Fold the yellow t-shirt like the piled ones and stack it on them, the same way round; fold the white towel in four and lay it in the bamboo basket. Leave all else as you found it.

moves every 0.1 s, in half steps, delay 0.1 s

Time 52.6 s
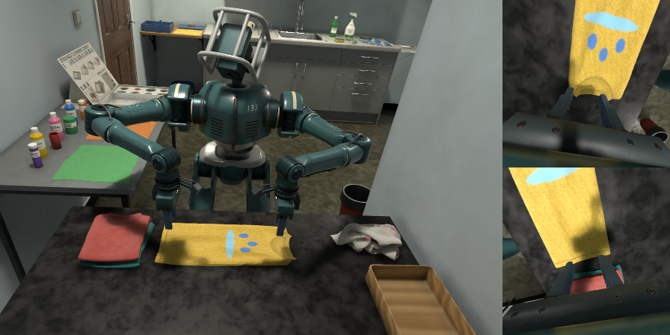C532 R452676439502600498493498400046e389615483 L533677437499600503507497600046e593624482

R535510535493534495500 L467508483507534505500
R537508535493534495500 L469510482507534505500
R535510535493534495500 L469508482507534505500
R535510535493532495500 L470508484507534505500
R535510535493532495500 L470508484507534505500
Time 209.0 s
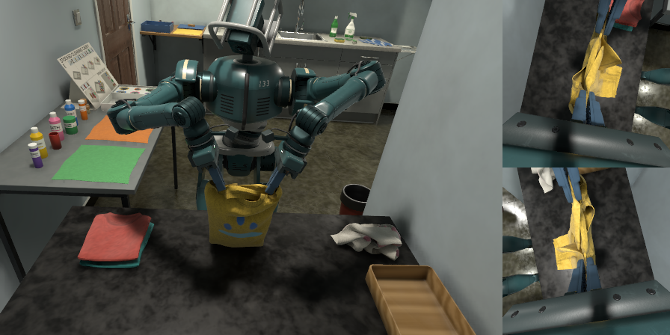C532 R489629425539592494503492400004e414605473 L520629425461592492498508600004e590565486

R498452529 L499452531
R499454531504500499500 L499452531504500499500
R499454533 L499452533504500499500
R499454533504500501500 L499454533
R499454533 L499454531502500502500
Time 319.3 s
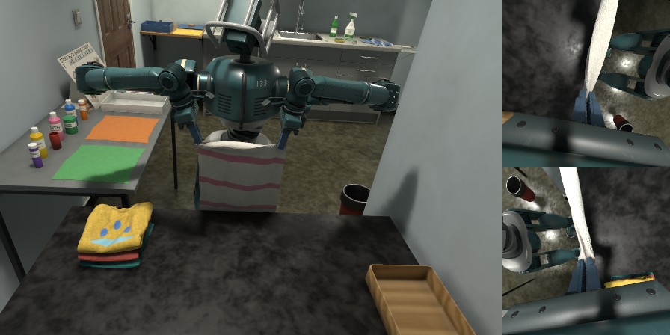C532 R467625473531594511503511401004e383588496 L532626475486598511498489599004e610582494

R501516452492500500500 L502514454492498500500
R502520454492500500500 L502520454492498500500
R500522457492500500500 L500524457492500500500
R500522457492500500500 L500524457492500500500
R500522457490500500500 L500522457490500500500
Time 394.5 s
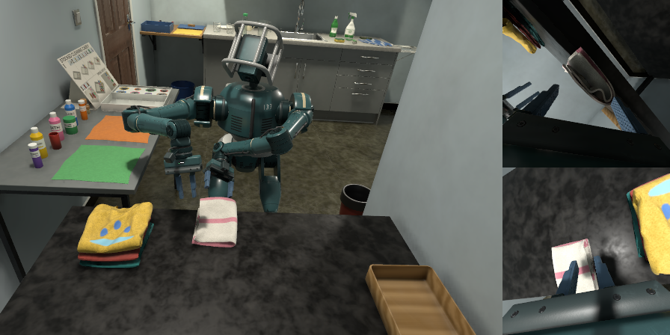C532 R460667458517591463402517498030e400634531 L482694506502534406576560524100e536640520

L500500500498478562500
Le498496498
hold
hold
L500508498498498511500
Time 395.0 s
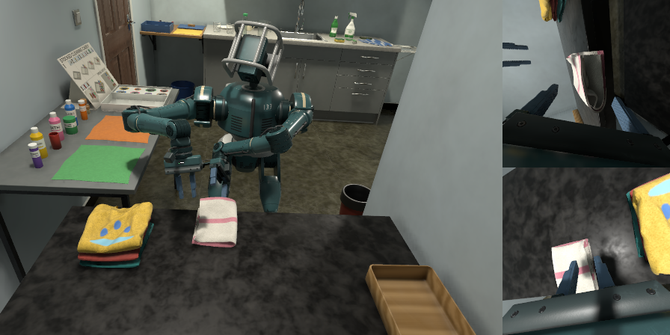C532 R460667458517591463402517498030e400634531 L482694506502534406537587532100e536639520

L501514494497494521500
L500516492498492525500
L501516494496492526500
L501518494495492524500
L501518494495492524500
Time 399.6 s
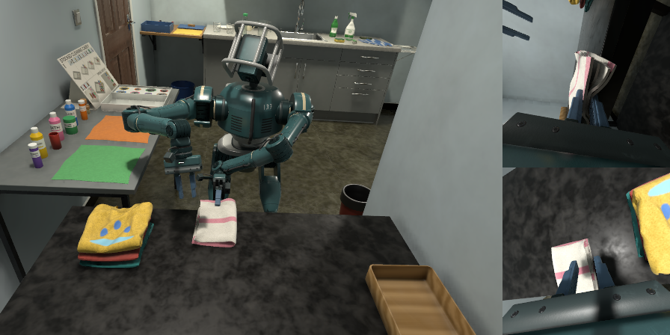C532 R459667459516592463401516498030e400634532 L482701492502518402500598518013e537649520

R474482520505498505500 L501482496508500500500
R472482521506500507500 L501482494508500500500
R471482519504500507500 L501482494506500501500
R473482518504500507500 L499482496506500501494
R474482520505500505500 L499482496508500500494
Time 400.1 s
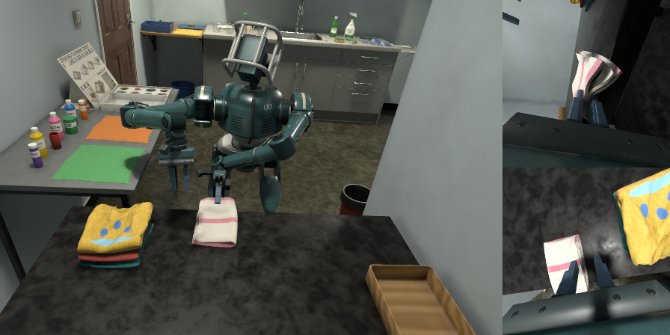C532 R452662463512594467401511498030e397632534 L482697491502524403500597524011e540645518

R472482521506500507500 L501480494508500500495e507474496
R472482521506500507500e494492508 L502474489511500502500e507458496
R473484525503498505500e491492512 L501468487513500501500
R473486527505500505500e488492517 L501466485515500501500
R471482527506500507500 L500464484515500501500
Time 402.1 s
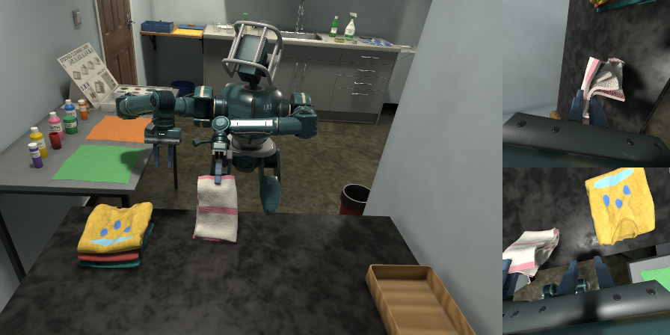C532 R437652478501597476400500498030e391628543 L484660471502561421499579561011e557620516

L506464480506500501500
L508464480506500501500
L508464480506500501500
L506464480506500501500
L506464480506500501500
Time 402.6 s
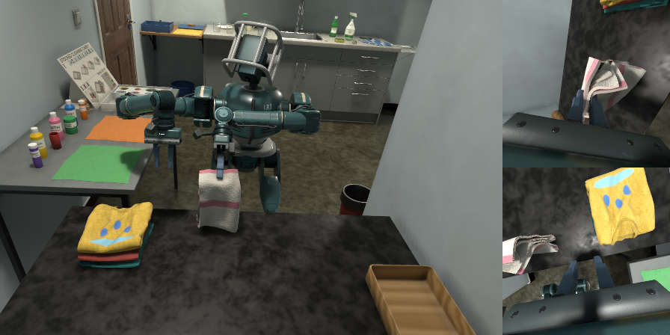C532 R437652478501597476400500498030e391628543 L485651465502566425498575566011e559616517

L511464483
L515462486502500500500
L517460486
L517460486
L515462486
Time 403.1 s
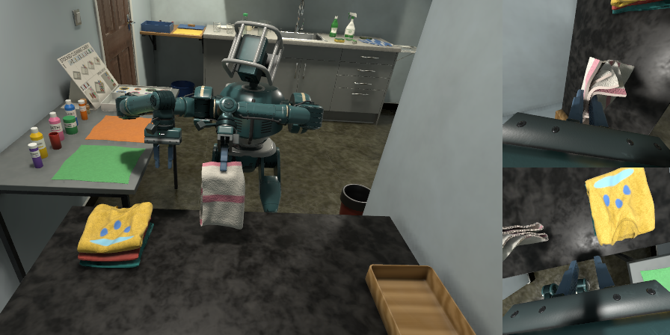C532 R437652478501597476400500498030e391628543 L488642462502567426498574567011e560613518

L515462486
L517462486
L516464488
L509478494
L503490497
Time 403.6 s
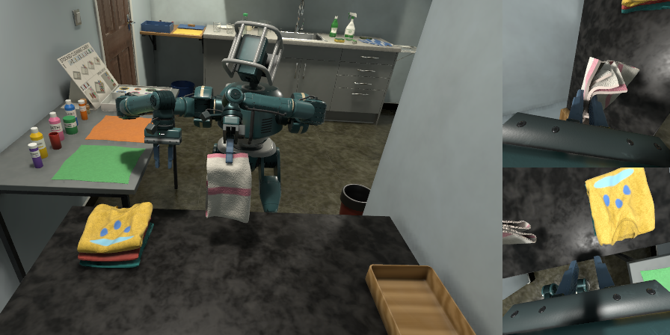C532 R437652478501597476400500498030e391628543 L492632458502567426498574567011e562609519

hold
L500500500
hold
hold
hold
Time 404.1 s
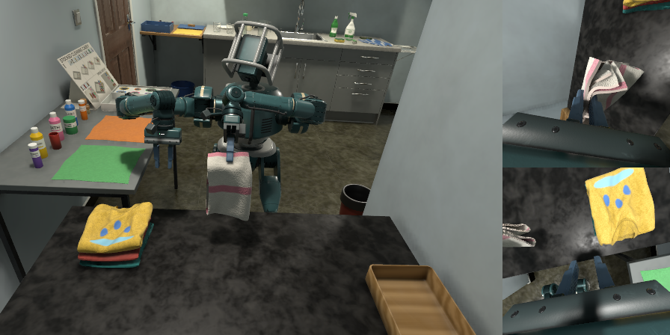C532 R437652478501597476400500498030e391628543 L493632458502567426498574567011e563609520

hold
hold
hold
hold
hold
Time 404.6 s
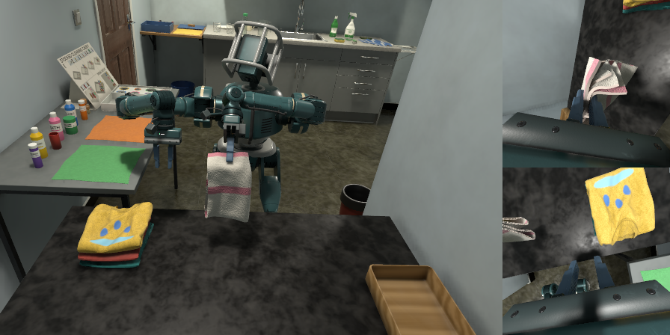C532 R437652478501597476400500498030e391628543 L493632458502567426498574567011e563609520

hold
hold
hold
hold
hold
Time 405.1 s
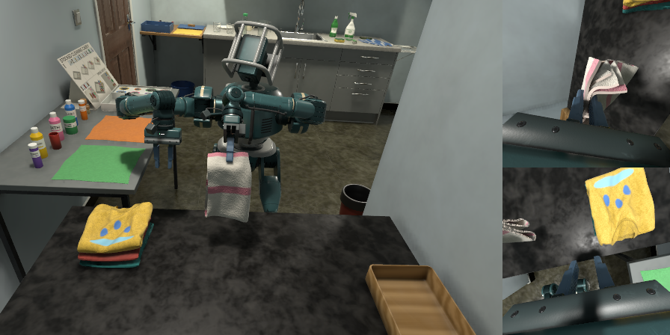C532 R437652478501597476400500498030e391628543 L493632458502567426498574567011e563609520

hold
hold
hold
hold
hold
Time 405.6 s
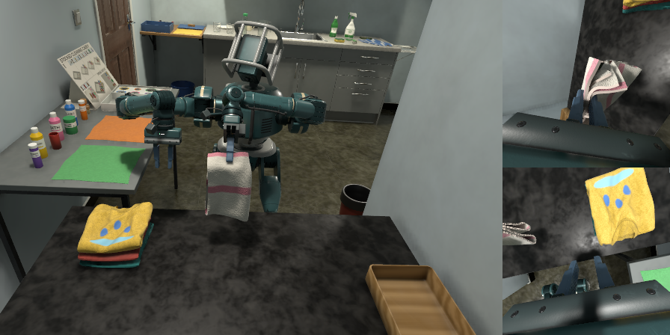C532 R437652478501597476400500498030e391628543 L493632458502567426498574567011e563609520

hold
hold
hold
hold
hold
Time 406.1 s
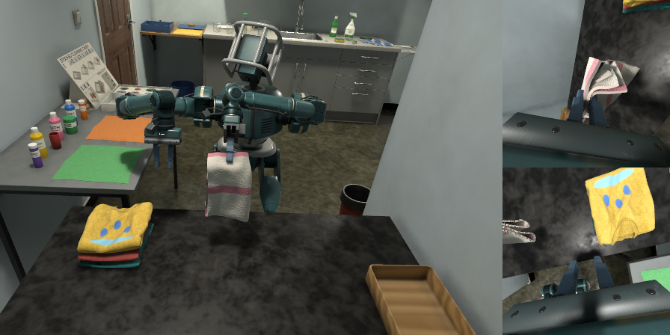C532 R437652478501597476400500498030e391628543 L493632458502567426498574567011e563609520

hold
hold
hold
hold
hold
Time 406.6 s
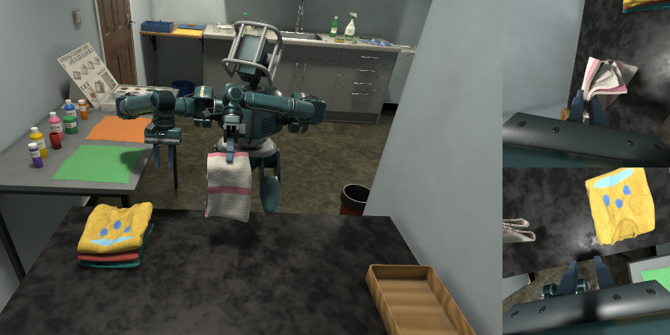C532 R437652478501597476400500498030e391628543 L493632458502567426498574567011e563609520

hold
hold
hold
hold
hold
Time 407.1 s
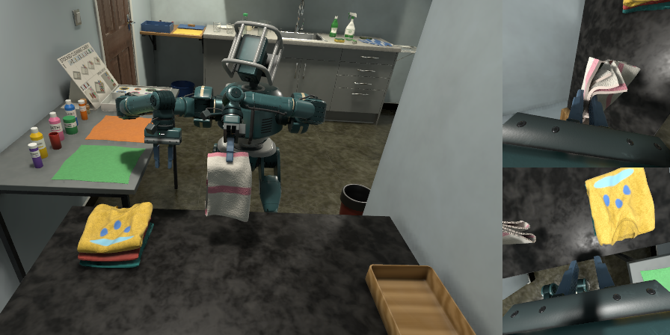C532 R437652478501597476400500498030e391628543 L493632458502567426498574567011e563609520

hold
hold
B501500500
B509501500
B523503500
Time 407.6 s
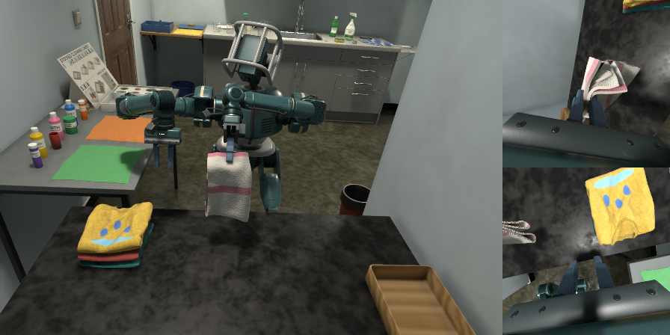C532 R437652477501597475400500498030e391628542 L493632457502567426498574567011e563609518

B539506500
B551507499
R500502498 B558508499
B559508499
B554508500
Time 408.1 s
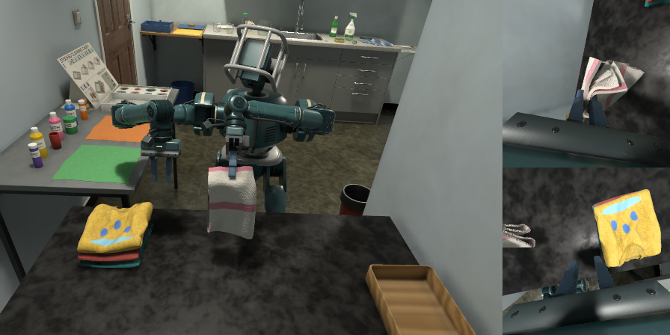C532 R440652454501597475400500498030e394628523 L496632434502567426499574567011e566609499

B545506500
B532504499
B517502499
hold
hold
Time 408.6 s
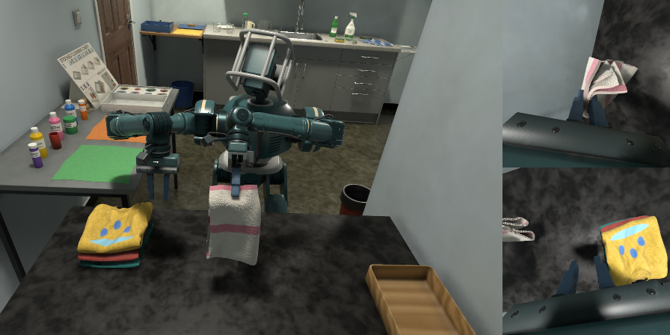C532 R443652436500597476400500498030e397628502 L499632416502567426499574567011e569609478

hold
hold
hold
hold
hold
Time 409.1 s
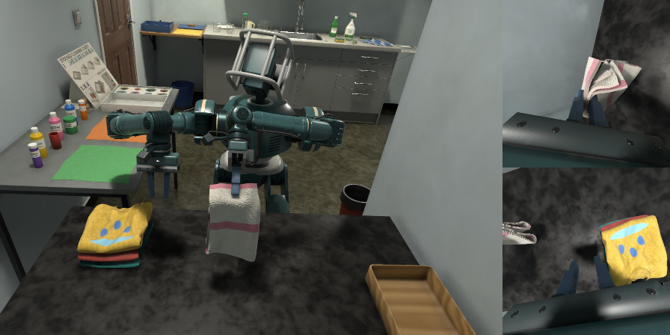C532 R443652437501597476400500498030e397628502 L499632417502567426499574567011e569609478

hold
hold
hold
hold
hold
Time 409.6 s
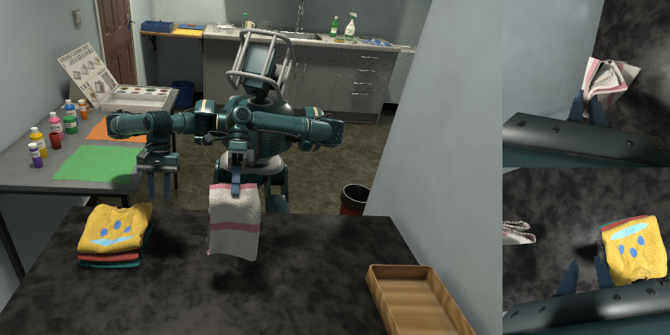C532 R443652437501597476400500498030e397628502 L499632417502567426499574567011e569609478

hold
hold
hold
hold
hold
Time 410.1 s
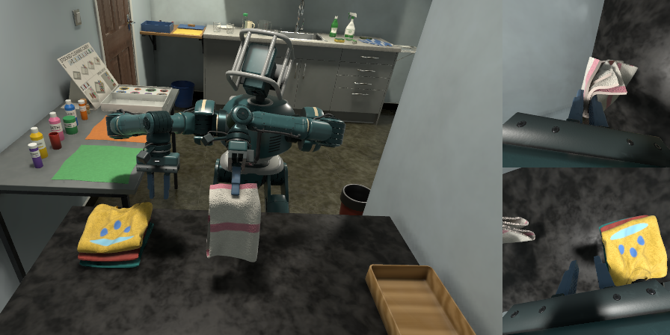C532 R443652437501597476400500498030e397628502 L499632417502567426499574567011e569609478

hold
hold
hold
hold
hold
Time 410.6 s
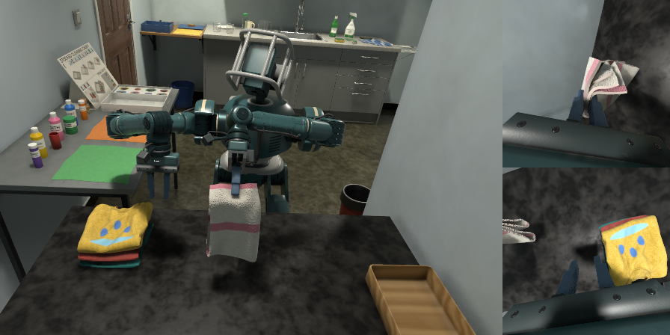C532 R443652437501597476400500498030e397628502 L499632417502567426499574567011e569609478

hold
hold
hold
hold
hold
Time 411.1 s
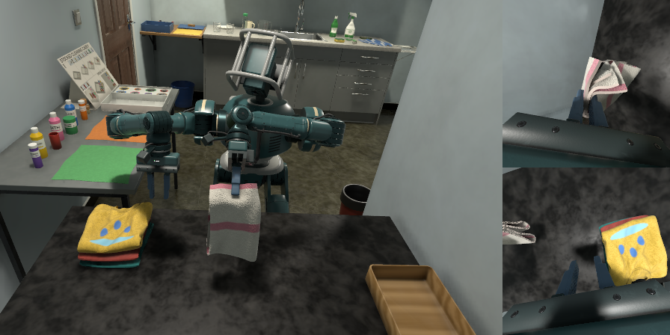C532 R443652437501597476400500498030e397628502 L499632417502567426499574567011e569609478

hold
hold
hold
hold
hold
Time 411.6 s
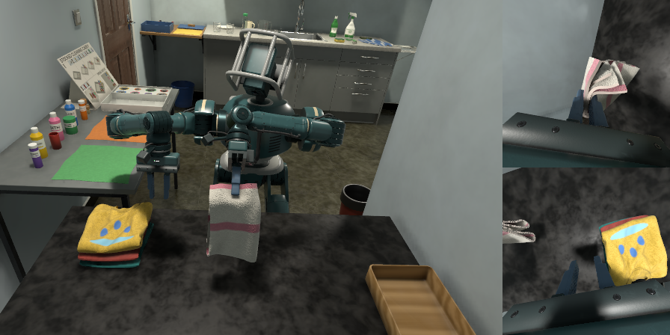C532 R443652437501597476400500498030e397628502 L499632417502567426499574567011e569609478

hold
hold
hold
hold
hold
L506498499
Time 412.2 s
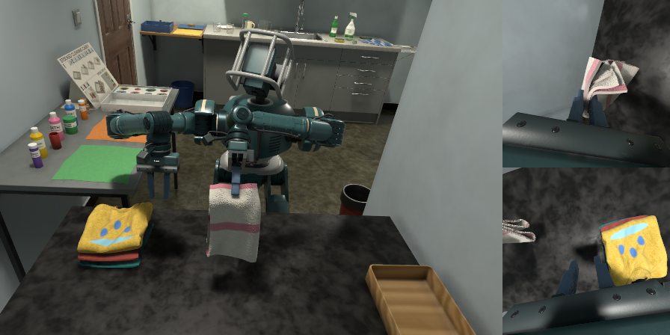C532 R443652437501597476400500498030e397628502 L499632417502567426499574567011e569609478

L511498495
L517498494
L519500494
L521500493
L523500491
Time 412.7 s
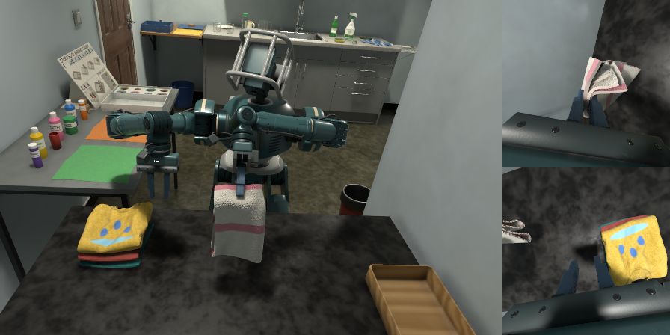C532 R443652437501597476400500498030e397628502 L503632415502567426499574567011e573609478

L526500490
L530500487
L538500485
L542500484
L549500483
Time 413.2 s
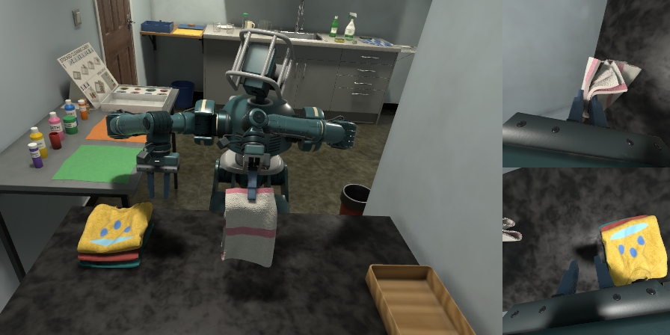C532 R443652437501597476400500498030e397628502 L511632412502567426499574567011e580610478

L555500479
L560500476
L564498475
L570498474
L576498472
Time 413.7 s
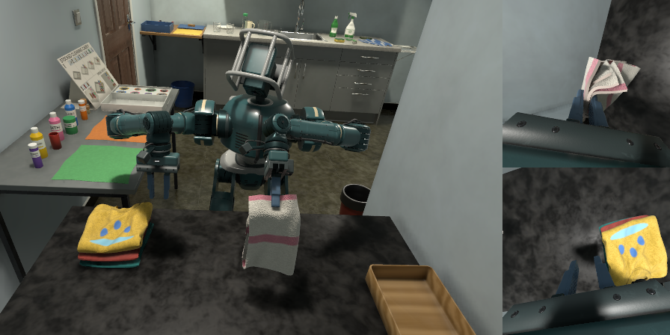C532 R443652437501597476400500498030e397628502 L528632405502567426499574567011e592612479

L581498469
L585498468
L589498465
L590500465
L594500464
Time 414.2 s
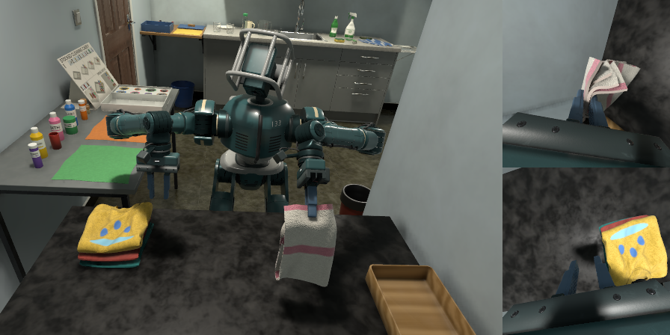C532 R443652437501597476400500498030e397628502 L548631397502567426499574567011e603615482

L597498466
L597498466
L595498466
L595498468
L594498470
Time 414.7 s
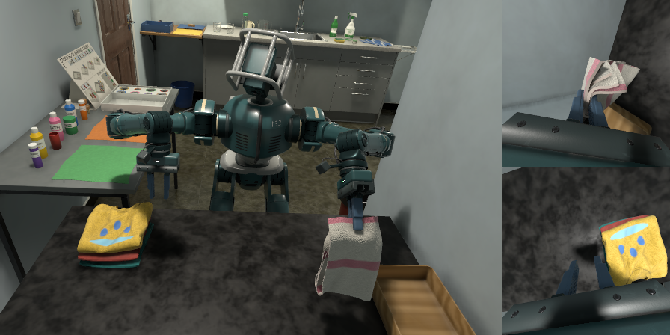C532 R443652437501597476400500498030e397628502 L573631388502567426499574567011e613619486

L592500471
L588500474500498500500
L585502477
L581500479
L576502483500500500500
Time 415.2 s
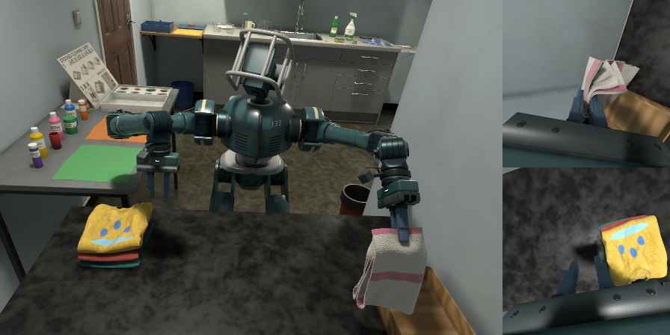C532 R443652437501597476400500498030e397628502 L597632381502567426498574567011e618621488

L570502484
L564502485
L558500487
L551502490
L548502493
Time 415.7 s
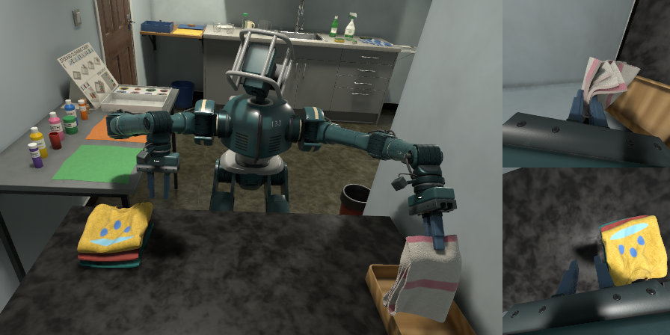C532 R443652437501597476400500498030e397628502 L614632377502567426498574567011e618622488

L541502493
L536500494
L529500493
L526500496
L522500497
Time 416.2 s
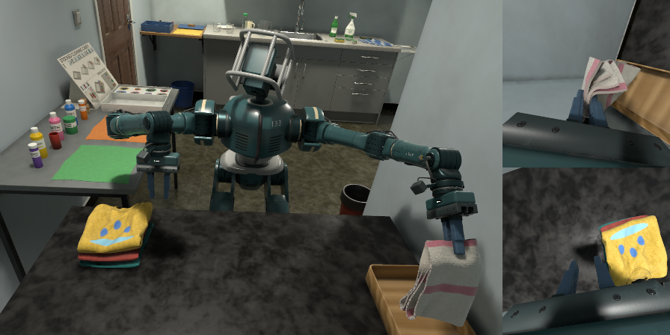C532 R443652437501597476400500498030e397628502 L624633375502567426498574567011e615621486

L520500498
L516502498
L514502499
L508500498
hold
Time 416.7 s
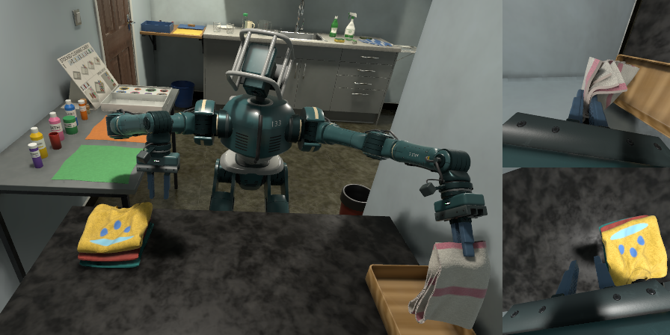C532 R443652437501597476400500498030e397628502 L629633374502567426498574567011e613621485

hold
L502500502
hold
hold
hold
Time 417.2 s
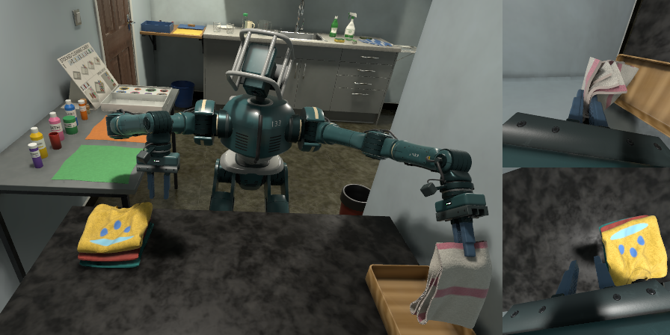C532 R443652437501597476400500498030e397628502 L629633374502567426498574567011e612620484

hold
hold
hold
hold
hold
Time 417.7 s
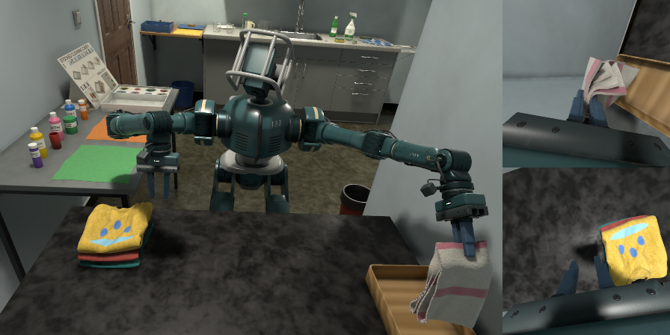C532 R443652437501597476400500498030e397628502 L629633374502567426498574567011e612620484

hold
hold
hold
hold
hold
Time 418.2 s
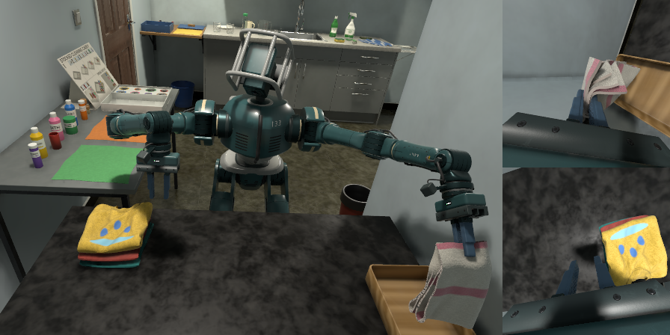C532 R443652437501597476400500498030e397628502 L629633374502567426498574567011e612620484

hold
hold
hold
hold
hold
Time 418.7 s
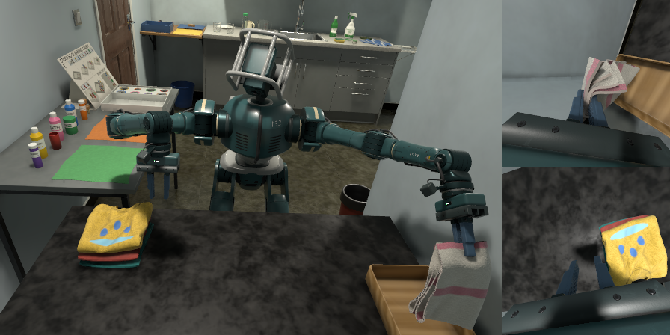C532 R443652437501597476400500498030e397628502 L629633374502567426498574567011e612620484

hold
hold
hold
hold
hold
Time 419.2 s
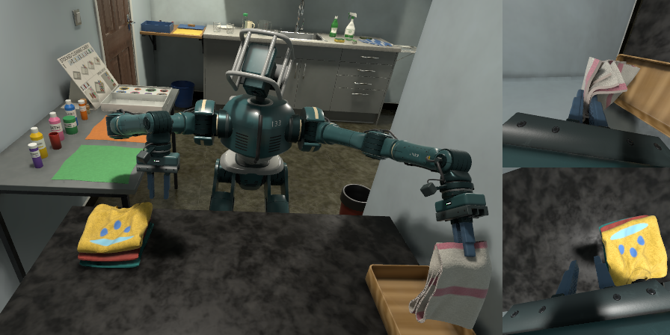C532 R443652437501597476400500498030e397628502 L629633374502567426498574567011e612620484

hold
hold
hold
hold
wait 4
L500510498498500500500
